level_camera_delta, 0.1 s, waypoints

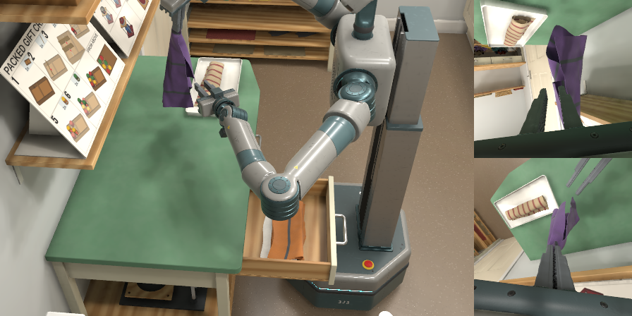R -209 953 1630, -16 93 34, -61 18 -77, 3. L -138 1145 1566, -42 17 89, -90 1 -43, 23. Base. Camera 2195, -1 69 73, 100 2 0

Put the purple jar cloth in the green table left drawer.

R500500500500499500503 L479503539498498499500 B500499500
